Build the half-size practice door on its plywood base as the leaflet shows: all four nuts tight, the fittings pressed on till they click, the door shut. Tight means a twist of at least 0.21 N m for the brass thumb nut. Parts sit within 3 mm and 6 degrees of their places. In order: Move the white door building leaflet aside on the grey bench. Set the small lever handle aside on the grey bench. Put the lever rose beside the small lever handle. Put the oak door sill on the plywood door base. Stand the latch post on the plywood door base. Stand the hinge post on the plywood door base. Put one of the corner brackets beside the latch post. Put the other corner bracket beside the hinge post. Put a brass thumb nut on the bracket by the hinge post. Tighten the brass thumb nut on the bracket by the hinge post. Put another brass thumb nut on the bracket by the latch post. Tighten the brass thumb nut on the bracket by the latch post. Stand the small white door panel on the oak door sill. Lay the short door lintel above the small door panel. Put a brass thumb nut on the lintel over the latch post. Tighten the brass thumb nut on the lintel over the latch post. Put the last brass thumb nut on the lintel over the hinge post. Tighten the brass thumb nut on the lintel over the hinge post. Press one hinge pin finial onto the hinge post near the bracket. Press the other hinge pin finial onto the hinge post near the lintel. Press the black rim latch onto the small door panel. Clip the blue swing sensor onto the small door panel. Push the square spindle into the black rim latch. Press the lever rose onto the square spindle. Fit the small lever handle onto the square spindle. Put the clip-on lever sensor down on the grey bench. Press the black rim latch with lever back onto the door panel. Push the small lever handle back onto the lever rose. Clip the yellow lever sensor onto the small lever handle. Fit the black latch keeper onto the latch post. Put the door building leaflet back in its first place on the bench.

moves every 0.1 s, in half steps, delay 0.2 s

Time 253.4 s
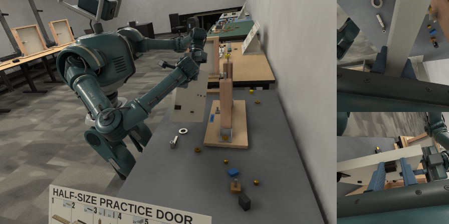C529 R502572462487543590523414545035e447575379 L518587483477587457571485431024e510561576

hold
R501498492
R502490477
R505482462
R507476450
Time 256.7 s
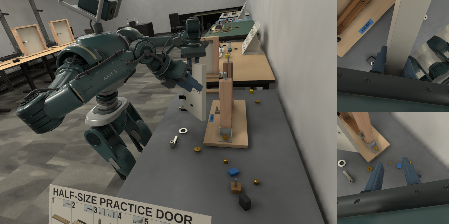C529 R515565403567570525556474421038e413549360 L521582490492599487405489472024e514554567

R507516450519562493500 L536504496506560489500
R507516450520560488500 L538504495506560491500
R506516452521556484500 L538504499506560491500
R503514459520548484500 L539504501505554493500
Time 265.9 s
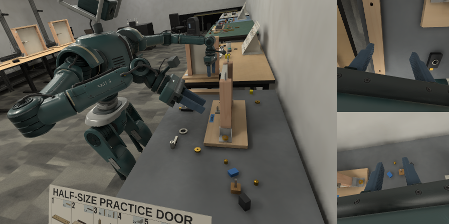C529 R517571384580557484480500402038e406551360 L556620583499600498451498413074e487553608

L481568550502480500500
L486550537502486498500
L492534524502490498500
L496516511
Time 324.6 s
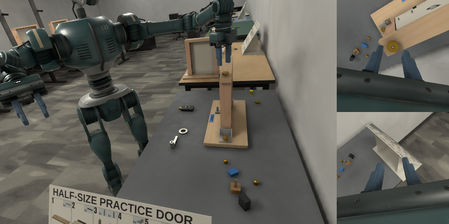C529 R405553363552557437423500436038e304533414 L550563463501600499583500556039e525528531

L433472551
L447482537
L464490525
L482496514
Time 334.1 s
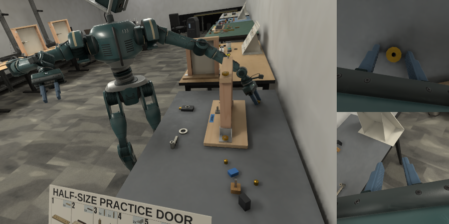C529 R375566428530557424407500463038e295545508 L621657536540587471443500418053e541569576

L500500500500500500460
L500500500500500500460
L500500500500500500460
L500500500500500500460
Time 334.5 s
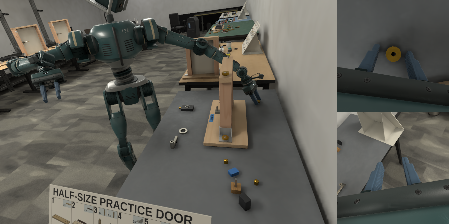C529 R375566428530557424407500463038e295545508 L621657536541587471443500418049e541568576

L500500500500500500465
hold
hold
hold
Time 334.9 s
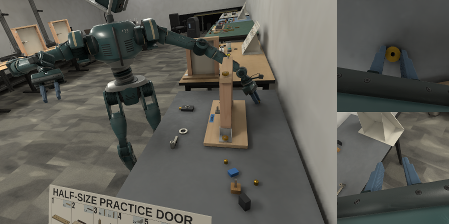C529 R375566428530557424407500463038e295545508 L621657536541587471443500418028e541568576

L500484500
L499466498
L502446499
L500438500
L500446500
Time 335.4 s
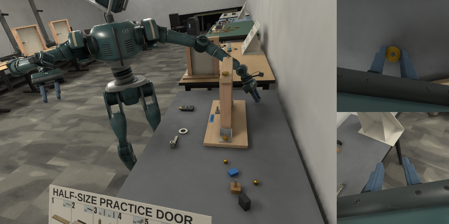C529 R375566428530557424407500463038e295545508 L621652536541587472443500418028e543564579

L498462501
L500480500
hold
hold
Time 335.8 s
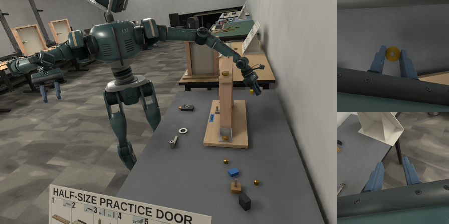C529 R375566428530557424407500463038e295545508 L621642536541587472443500418028e545554585

hold
L495484497499498502500
L488466493499498504500
L481444491498498507500
L476428489497496509500
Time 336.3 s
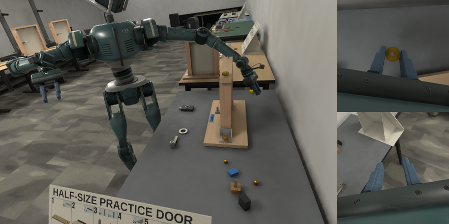C529 R375566428530557424407500463038e295545508 L621641536540587471443499418028e546553586

L471410488495494512500
L469402486494494514500
L466398485494494516500
L466398483496494516500
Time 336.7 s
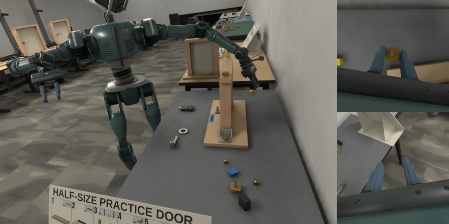C529 R375566428530557424407500463038e295545508 L616626534535589471446494416028e546544595

L466396485496492516500
L464398486496492516500
L462398484496494516500
L462400484496494516500
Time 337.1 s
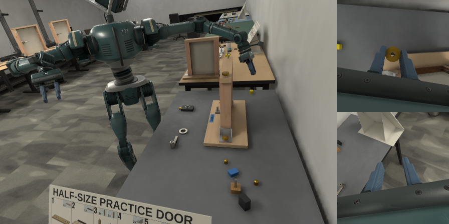C529 R375566428530557424407500463038e295545508 L609604531527591469452485414028e545538602

L461400487499494511500
L459402487504494505500
L456402486505494503500
L454404485504494501500
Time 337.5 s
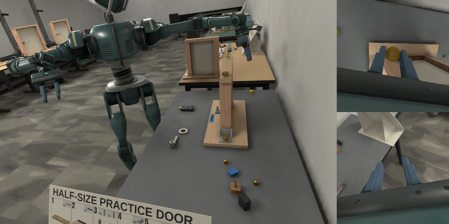C529 R375566428530557424407500463038e295545508 L600582528520593469458479412028e544536604

L447412489506492498500
L437428492507490494500
L426462497510488478500
L422498505514486462500
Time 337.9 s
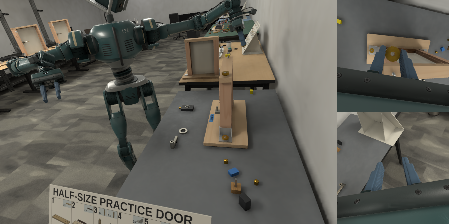C529 R375566428530557424407500463038e295545508 L590562526521594473463483409028e545536602

L435530507510488466500e496502520
L456544505506492477500e498504513
L478542503503496491500e500502508
L492532500e498498507
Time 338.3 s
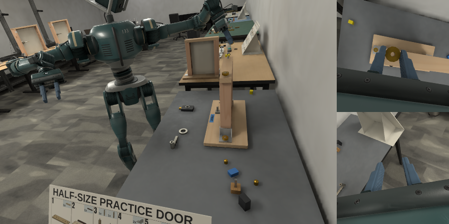C529 R375566428530557424407500463038e295546508 L575559526544588484470497405028e544536605

L498520499e501500504
L500508500
hold
hold
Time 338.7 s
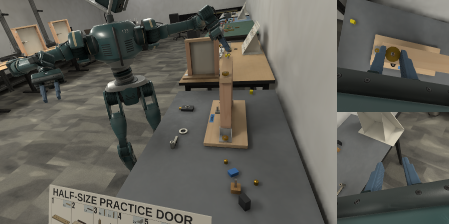C529 R375566428530557424407500463038e295545508 L572567526548587486472500404028e543536607

L501512496
L500524494
L500526494
L499520498
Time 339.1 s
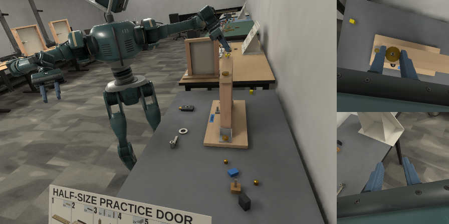C529 R375566428530557424407500463038e295545508 L572568526548587486472500404028e543536607

L500512500
hold
hold
hold
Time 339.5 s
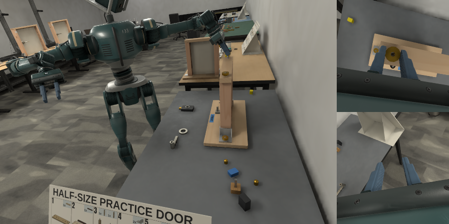C529 R375566428530557424407500463038e295545508 L572572525548587486472500404028e543536607

L499502498
L499506498
L499508498
L500508500
hold
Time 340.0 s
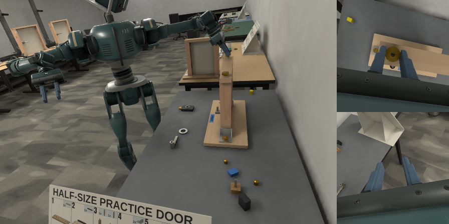C529 R375566428530557424407500463038e295545508 L572573525548587486472500404028e543536607

hold
hold
L500506500
L500512500
L498510501
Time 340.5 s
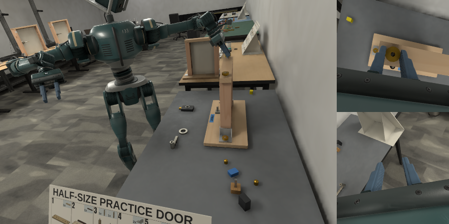C529 R375566428530557424407500463038e295545508 L572574525548587486472500404028e543536607

hold
L500506500
hold
L500506500500504500500
L500504500500524500500
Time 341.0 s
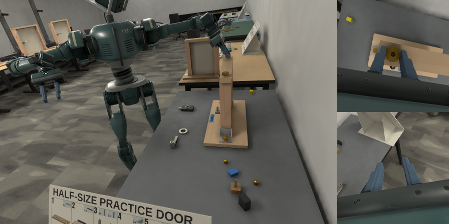C529 R375566428530557424407500463038e295545508 L572575525548586486472500404028e543536607

L500502500500550500500
L500502500500574500500
L498502501500588500500e475500556
L498502501500594500500
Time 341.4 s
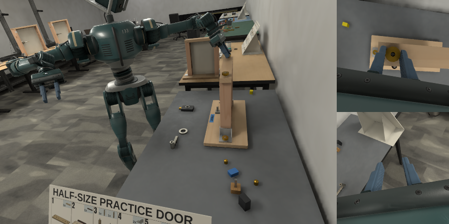C529 R375566428530557424407500463038e295545508 L572575525545586477455500411028e541535611

L501500502500596500500
L501500502500594500500
L501500502500594500500
L501500504502596499500
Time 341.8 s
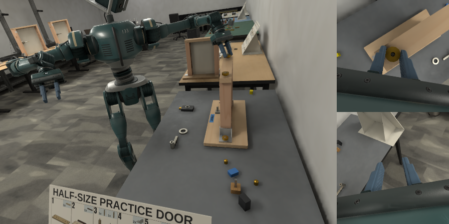C529 R375566428530557424407500463038e295545508 L572575524520586454409500459028e537535620

L501502504502604499500
L501502504500612500500
L499502504500616500500
L502502506499616498500
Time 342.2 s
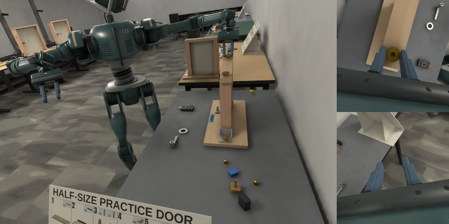C529 R375566428530557424407500463038e295545508 L571575524484586452405499530028e541536614

L502502506499600498500
L501502504500576500500
L501502504499546498500
hold
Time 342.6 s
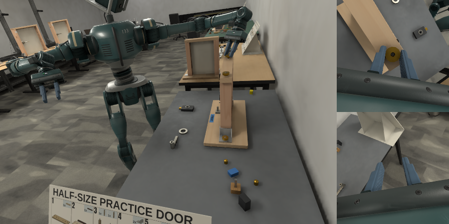C529 R375566428530557424407500463038e295545508 L571575525454586479457499590028e547538592

L503502503500504500500
hold
hold
L502506501500478500515
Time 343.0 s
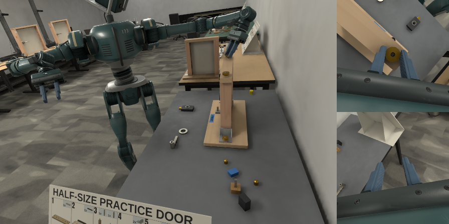C529 R375566428530557424407500463038e295545508 L570575525450586488476499597028e547539585

L504508501502450499509
L504506501502420499500
L502500499499400498500
Re501500502 L500498500499390498500e470492609
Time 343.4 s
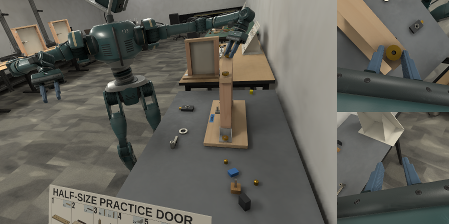C529 R375566428530557424407500463038e295545508 L571576525453586481460499592037e547539591

L501496498498390501500
L501498498498396501500
L502500499501400502500
L502498499498404501500
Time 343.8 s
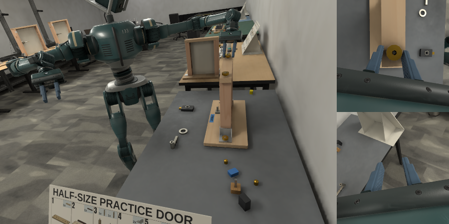C529 R375566428530557424407500463038e295545508 L571576525481587454407500537037e541537612

L502498499498406501500e489492520
L501500502501408502500
L502502501501408502500
L502502501500406500500
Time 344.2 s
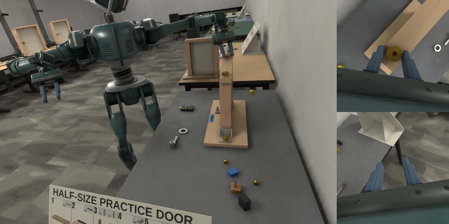C529 R375566428530557424407500463038e295545508 L572576525517586453406500466037e537535621

L502502501500400500500
L501500502500392500500
L501500502500388500500
L501502502500390500500
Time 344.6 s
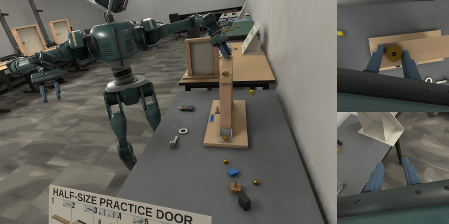C529 R375566428530557424407500463038e295545508 L572576525543587475450500413037e541535613

L501502502500408500500
L501500502500436500485
L499500502500484500500
L500500500500532500500
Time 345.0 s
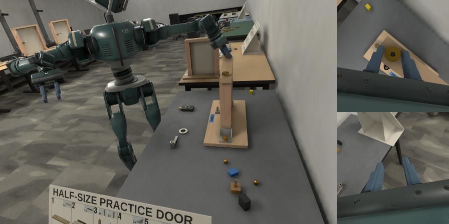C529 R375566428530557424407500463038e295545508 L572576525549586512525500403037e546540593

L502500499500572500500
L500500500500598500500
L499500498500610500492e471476605
L498498499500612500500
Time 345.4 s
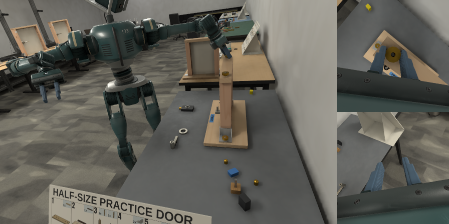C529 R375566428530557424407500463038e295545508 L572576525550586505510500400028e546539597

L498498499500604500500e469492576
L498498501500596500500
L498498501500594500500
L499498502500594500500
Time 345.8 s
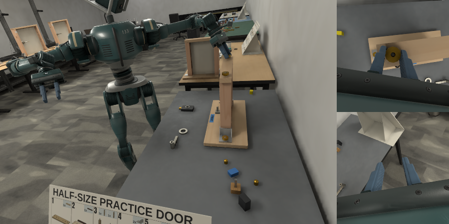C529 R375565428530557424407500463038e295546508 L572576525538587468435500424028e539534616

L499498502500592500500
L501498504500594500500
L501498504500596500500
L501498504500602500500
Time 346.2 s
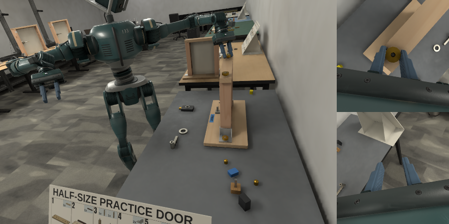C529 R375566428530557424407500463038e295545508 L571576524508587451401499483028e537534620

L502498506500608500500
L502500506500610500500
L502500506500608500500
L502500506498592501500
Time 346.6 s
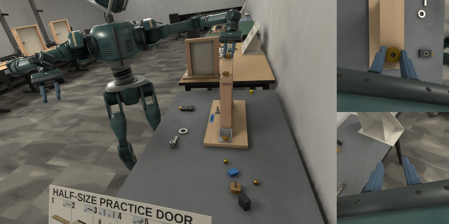C529 R375566428530557424407500463038e295545508 L571576524471586459417499556028e543537607

L502500506498570501500
Re498500501 L501500504500540500500e502496460
hold
L503500503500502500500
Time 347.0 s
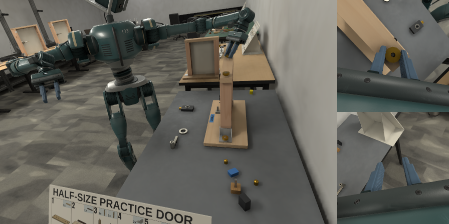C529 R375566428530557424407500463038e295545508 L570576525451586486470499595028e547539587

hold
L503500503500498500514
L502500501500482500509
L504500501500458500500
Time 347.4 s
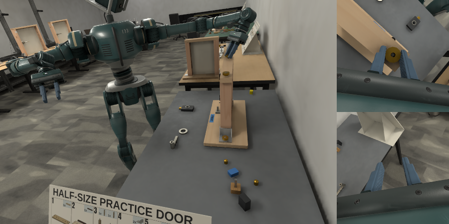C529 R375566428530557424407500463038e295545508 L570576525450586489476499597028e547538585

L502498499499428498500
L501498498499404498500
L501498498500392500500
L501498498501388502500
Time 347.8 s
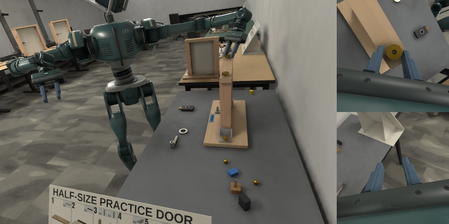C529 R375566428530557424407500463038e295545508 L571576525460587471441499581037e546538595

L502498499499394502500e468492581
L500498500498400501500
L502498499500404500500
L502500499500406500500e489492520
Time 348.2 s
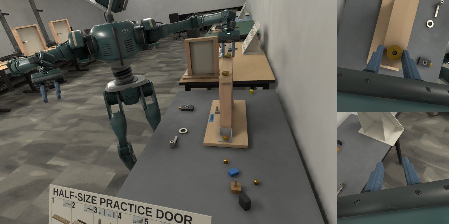C529 R375566428530557424407500463038e295545508 L572576525493587451401499514037e540536615

L502500499499406502500
L502500501499408502500
L501502502501408502500
L501502502500402500500
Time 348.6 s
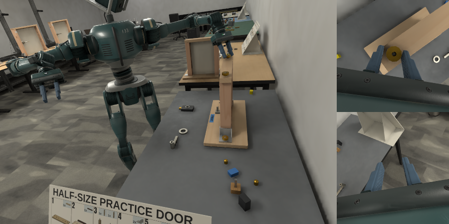C529 R375566428530557424407500463038e295545508 L572576525527587457416499446037e537534620

L502500501500392500500
L502500501500388500500
L501502502500388500500
L501502502502404499500
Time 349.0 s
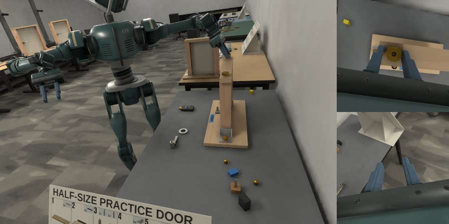C529 R375566428530557424407500463038e295545508 L572576525549586487475500403037e542535609

L499500502502428499485
L499500502500474500500
L500500500500522500500
L502500499500564500500
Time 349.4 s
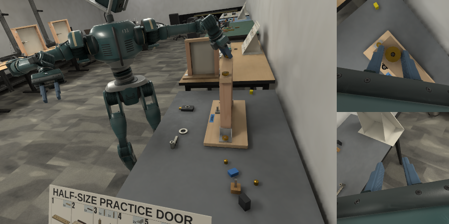C529 R375566428530557424407500463038e295545508 L572576526547586518536500407031e547540590

L502500499498594501500
L502500499498610501500e473474604
L499498498500612500490
L499498498500606500500
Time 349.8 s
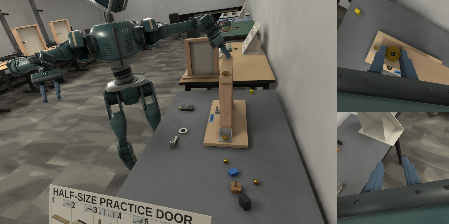C529 R375566428530557424407500463038e295545508 L572576525550586492484500401029e545537601

L500498500499598498500e472492559
L500498500499594498500
L500498500500594500500
L501498502500592500500
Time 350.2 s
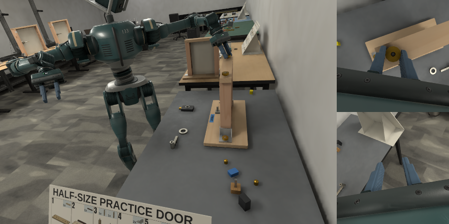C529 R375566428530557424407500463038e295545508 L572576525530587460420499440028e538534618

L501498502498594499500
L501498502498596499500
L501498502500600500500
L501498504500606500500
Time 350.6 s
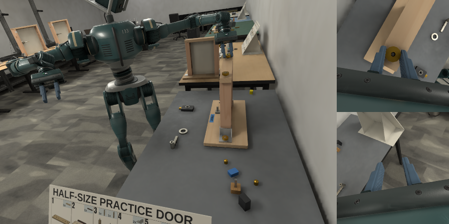C529 R375566428530557424407500463038e295546508 L571576524496586450400499506028e538534619

L501498504499610498500
L501500504498610499500
L501500504498596501500
L501500502498574501500e512504421
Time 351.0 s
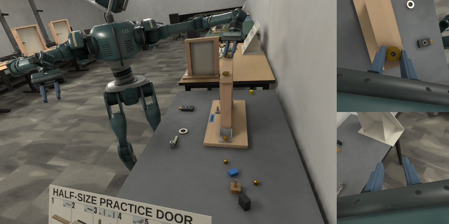C529 R375566428530557424407500463038e295546508 L571576525461586468434499575028e544537603

L501500502498546499500
hold
L501500502500504500500
hold
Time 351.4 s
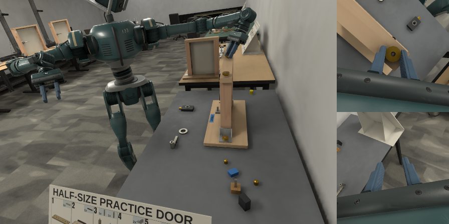C529 R375566428530557424407500463038e295545508 L571576525450586489476499597028e547539586

hold
L502500501500494500514
L502500501500476500509
L501500498499452498500
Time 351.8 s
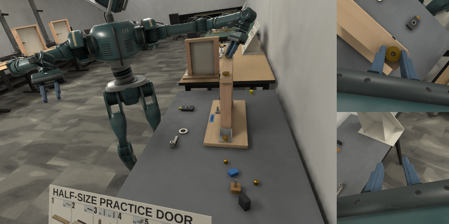C529 R375566428530557424407500463038e295545508 L571576525450586489477499597029e547539585

L499498498499422498500
L499498498500400500500
L502498499500390500500e473490606
L502498499498390501500
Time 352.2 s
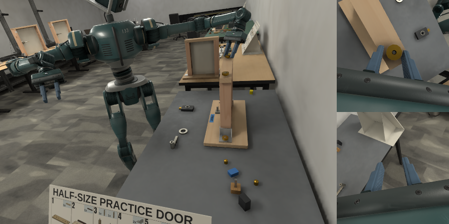C529 R375566428530557424407500463038e295545508 L571576525461587469437499578037e546538596

L501498498498396501500
L502498499499400502500e474488554
L502500499499406502500
L502500499498410501500
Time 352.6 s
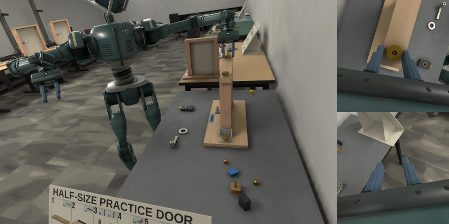C529 R375565428530557424407500463038e295546508 L571576525495587451400500510037e539535616

L500500500500410500500
L500500500501408502500
L502500501501408502500
L502502501500402500500
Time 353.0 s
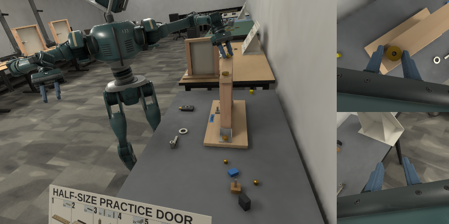C529 R375566428530557424407500463038e295545508 L572576525528586458416500445037e537533621

L502502501500392500500
L502500501500388500500
L501500502500390500500
L499502502500406500500
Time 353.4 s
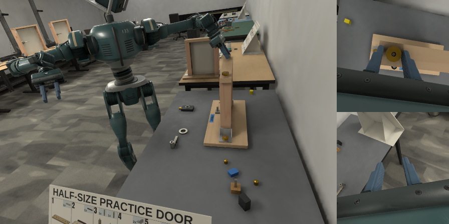C529 R375566428530557424407500463038e295545508 L572576525549586488477500403037e542535609

L499500502500430500485e511516434
L501500502500478500500
L500500500500528500500
L500500500500570500500
